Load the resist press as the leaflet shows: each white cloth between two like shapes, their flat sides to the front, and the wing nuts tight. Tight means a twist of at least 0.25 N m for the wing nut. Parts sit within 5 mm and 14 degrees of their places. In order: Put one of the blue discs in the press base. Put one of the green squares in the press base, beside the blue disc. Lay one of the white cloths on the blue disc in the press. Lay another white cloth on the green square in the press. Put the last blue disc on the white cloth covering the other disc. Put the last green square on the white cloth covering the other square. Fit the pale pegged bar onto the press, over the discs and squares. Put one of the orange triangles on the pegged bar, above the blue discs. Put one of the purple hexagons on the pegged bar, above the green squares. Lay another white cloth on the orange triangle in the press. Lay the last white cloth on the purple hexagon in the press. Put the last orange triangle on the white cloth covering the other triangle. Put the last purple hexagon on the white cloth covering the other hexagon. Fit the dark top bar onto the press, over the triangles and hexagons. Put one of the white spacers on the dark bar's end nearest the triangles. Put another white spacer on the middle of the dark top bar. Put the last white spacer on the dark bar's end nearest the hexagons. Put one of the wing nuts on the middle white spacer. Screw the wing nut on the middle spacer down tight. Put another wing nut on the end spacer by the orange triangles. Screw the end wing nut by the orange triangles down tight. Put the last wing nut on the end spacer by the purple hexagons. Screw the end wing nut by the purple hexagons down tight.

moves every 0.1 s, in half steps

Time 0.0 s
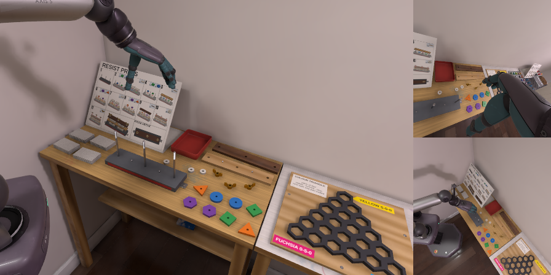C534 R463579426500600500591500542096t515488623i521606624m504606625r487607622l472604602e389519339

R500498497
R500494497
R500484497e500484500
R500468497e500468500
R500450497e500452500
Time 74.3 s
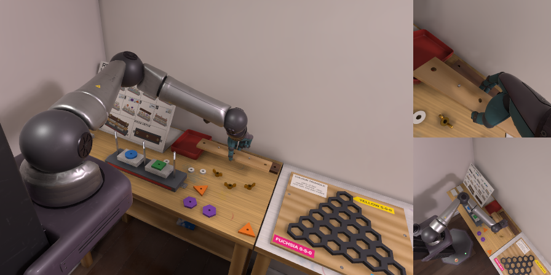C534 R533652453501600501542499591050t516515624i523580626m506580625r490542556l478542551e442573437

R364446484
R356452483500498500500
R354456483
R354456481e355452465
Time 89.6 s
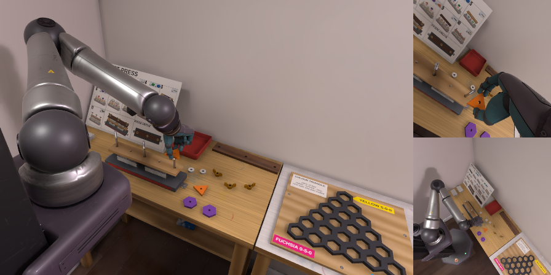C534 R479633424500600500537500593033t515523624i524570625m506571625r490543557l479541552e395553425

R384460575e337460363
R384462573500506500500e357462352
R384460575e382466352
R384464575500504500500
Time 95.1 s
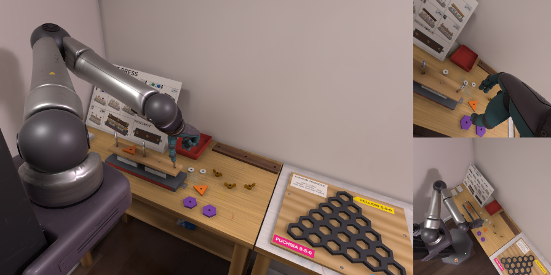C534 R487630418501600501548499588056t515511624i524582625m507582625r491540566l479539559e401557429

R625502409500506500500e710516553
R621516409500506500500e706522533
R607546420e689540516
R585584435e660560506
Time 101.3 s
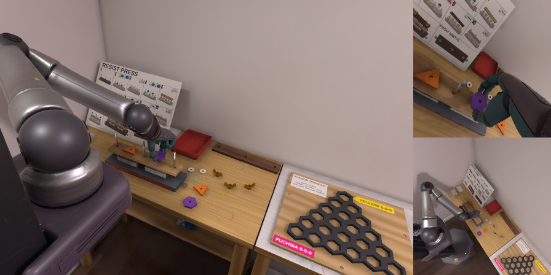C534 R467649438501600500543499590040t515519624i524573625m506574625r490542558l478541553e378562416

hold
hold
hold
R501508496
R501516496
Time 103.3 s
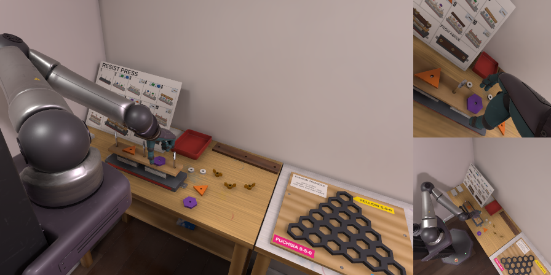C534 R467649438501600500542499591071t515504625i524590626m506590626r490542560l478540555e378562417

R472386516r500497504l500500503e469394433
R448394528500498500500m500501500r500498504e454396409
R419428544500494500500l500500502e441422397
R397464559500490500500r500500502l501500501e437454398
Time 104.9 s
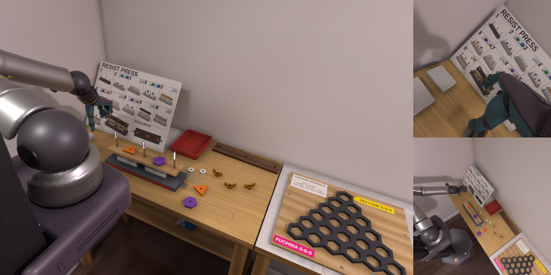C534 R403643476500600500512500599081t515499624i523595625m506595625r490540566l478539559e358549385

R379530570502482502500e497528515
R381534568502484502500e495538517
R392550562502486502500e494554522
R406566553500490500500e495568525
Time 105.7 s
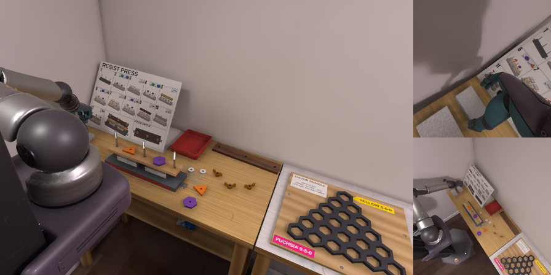C534 R375661492501600500501500600081t515499624i523595625m506595625r490540566l478539559e357564391

hold
hold
hold
hold
R500522498
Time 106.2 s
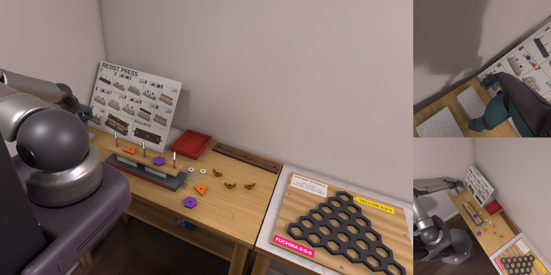C534 R375662492500600500501499600081t515499624i523595625m506595625r490540566l478539559e357565392

R500542498
R500552500
R500544500
R502528500
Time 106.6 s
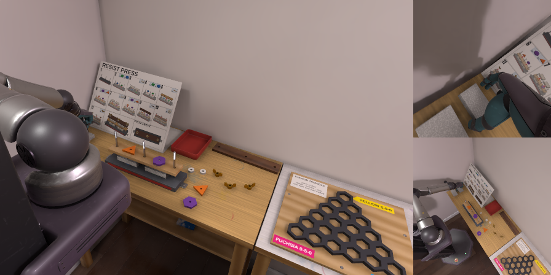C534 R375669492500600500501500600081t515499624i523595625m506595625r490540566l478539559e358569393

hold
hold
hold
hold
Rt500507500i500494500m500494500
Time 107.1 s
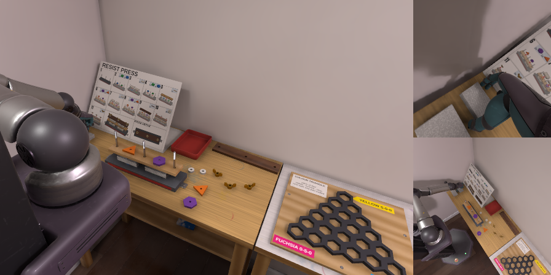C534 R375671493500600500501500600081t515499624i523595625m506595625r490540566l478539559e358570394

Rt500513500i500488500m500488500
Rt500513500i500489500m500488500
Rt500512500i500489500m500488500
Rt500501500i500500499m500501500
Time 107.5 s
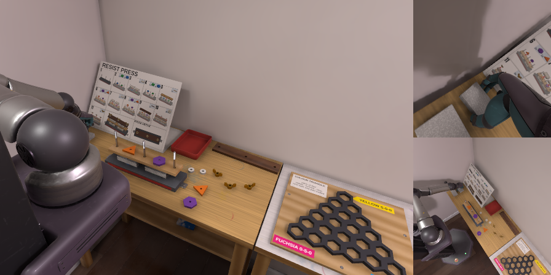C534 R375671493500600501501499600058t515510624i524585626m506581625r490540566l478539559e358570394

Rt501504500i500498500m500502500r500501498l501500498
Rt501508500i499497500m500501499r500500497
Rr500500497l501501497
Rt501510500i499492500m500495500r500500497
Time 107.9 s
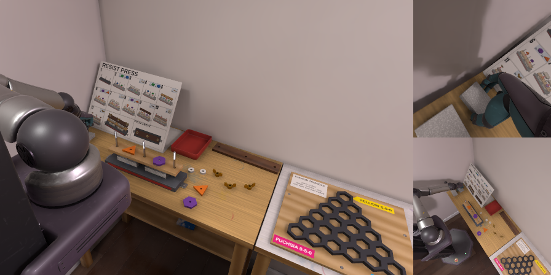C534 R375671493500600500501500600057t515512625i524586625m506582625r490540563l479539557e358570394

Ri500491500m500496500r500500497l501501498
Rt501509499i500490500r500500497l500500498
Rt501510499r500500497l500500498
Rl500500498
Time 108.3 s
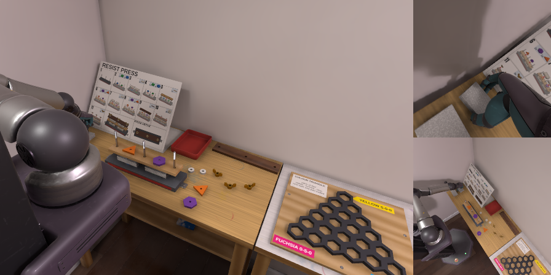C534 R375671493500600500501500600056t515511625i524584626m506580625r490540559l479540554e358570394

R501494496i499492499r500501497l500501498
R501484496
R502468498e496486491
R502454498i499492500r500501499l500501498
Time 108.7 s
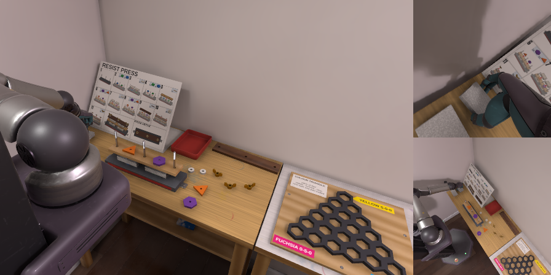C534 R375668492500600501501499600056t515511625i524584625m506580625r490541557l478541552e358569393

R502454498
R502466498
Rt502510499r499502499
hold
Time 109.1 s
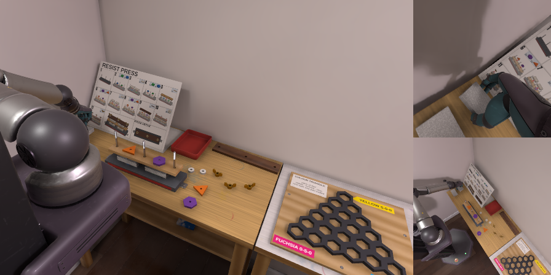C534 R375664492500600501501499600056t515511624i524584625m506580625r490543556l478542551e357566392

hold
hold
R503468495
R509438492
R525406481e501434475
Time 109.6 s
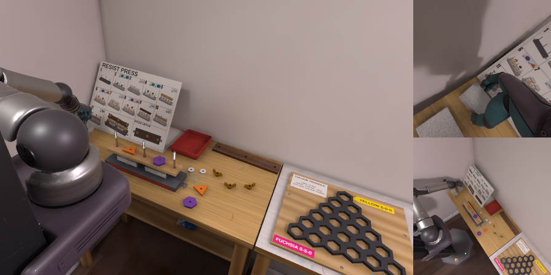C534 R375660492500600501501499600056t515511624i524584625m506580625r489543556l478542550e358563391

R546394467e504422471
R572400451500502500500e506420466
R592414439500504500500e510424469
R606432428498506500500e511436473
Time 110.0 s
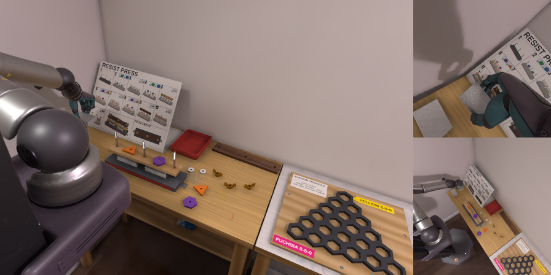C534 R384644486500600501501499600056t515511624i524584625m506580625r489543556l478542550e358550386

R614446425498506500500e512446479
R617452420498506500500e513452483
R617454420500506500500e514458487
R619454420500508500500e515460491
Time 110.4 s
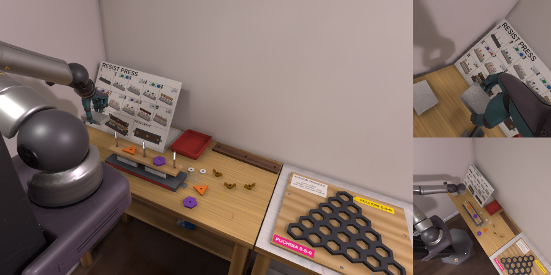C534 R402636474500600501505499600056t515511624i524584625m506580625r489543556l478542550e360542383

R619456420500508500500e518464499
R619458422e522464506
R617462422500506500500e525468515
R615482423e525486532
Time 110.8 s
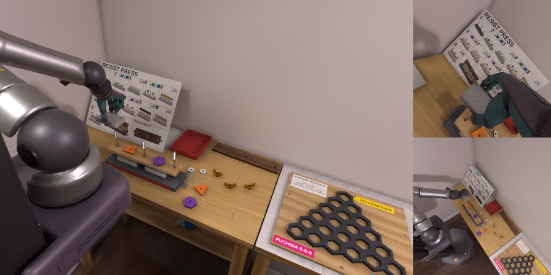C534 R421629462500600501508499600056t515511624i524584625m506580625r489543556l478542550e363537384

R610508426500504500500e522510553
R588554440e512550573
R561592460e503584581
R534610477e496602572
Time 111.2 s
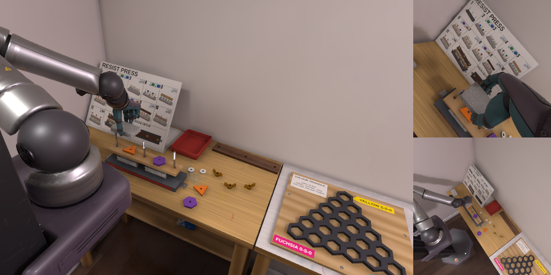C534 R436635452500600501510499599056t515511624i524584625m506580625r489543556l478542550e366542393

R516606487
R507580493
R503554495500502500500
R502530498
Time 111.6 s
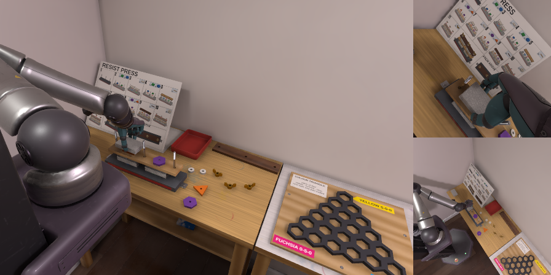C534 R438649451500600501510499599056t515511624i524584625m506580625r489543556l478542550e365555401

hold
R502504498500500500500
hold
hold
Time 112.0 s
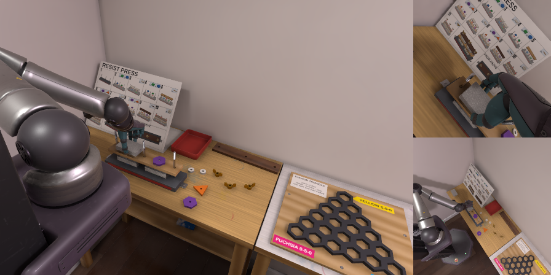C534 R438651451500600501511499599056t515512624i524584625m506580625r489543556l478542550e365557401

hold
R502498498t501505500i499496500m500499500
R500496498t499500500i500500501m500499500
Rt500498500i500502500m500502500
R500494498t500496500i500504500m500505500
R502480498t500490500i500510499m500513500r500499502l500499501
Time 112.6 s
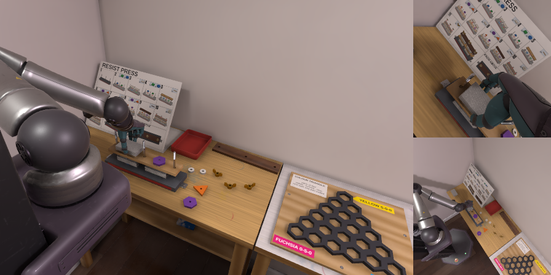C534 R438651451500600500511500599063t515508624i524588626m506584625r489543556l478542550e365556401

R498460498t500489500m500513500r501496504l501498505
R482434503t500493500i500504500r500499505l500499504
R457422510m500503500r500499503l501498504
R427444520500498500500r500501504l501499504
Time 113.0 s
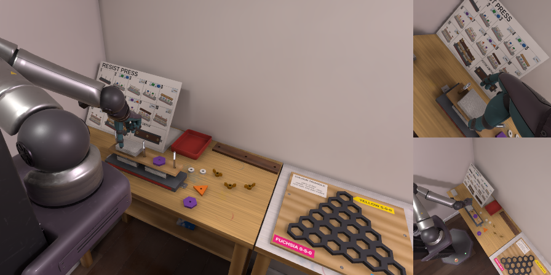C534 R435643452500600501511500599081t515499625i524595626m506595625r490541561l478540555e365548396

R399480528l501499504
R383516535500496500500r500501503
R373534537r500500502
R373542537500496500500l500500501
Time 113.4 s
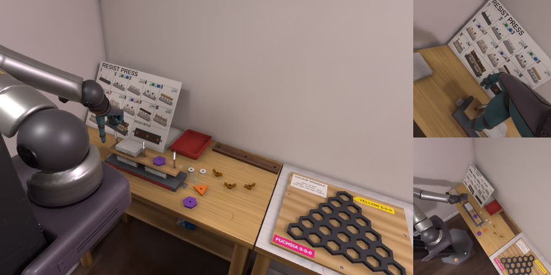C534 R416643458500600500509500600081t515499625i524595626m506595625r490541565l479539559e361543385

R373546537500496500500r500499501
R373546537500494500500r500499501
R373546537
R373546537502496500500
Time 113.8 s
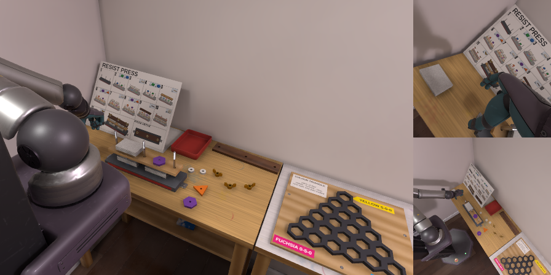C534 R395651464500600500506500600081t515499625i524595626m506595625r490540566l479539560e358544380

R373546537502496500500
R375546537502496500500
R380544533500496502500
R398540530
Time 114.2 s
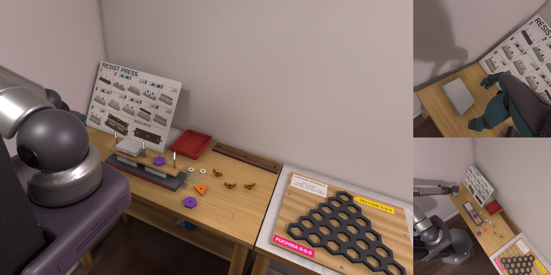C534 R376658470500600500504500600081t515499625i524595626m506595625r490540566l479539560e358545382

R421534523
R450522516
hold
hold
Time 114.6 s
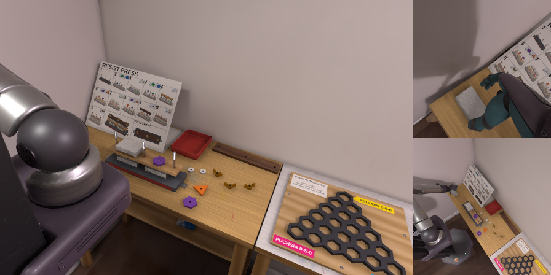C534 R367662473500600500504500600081t515499625i524595626m506595625r490540566l479539560e362544388

hold
hold
R502522498
R502542498502500500500
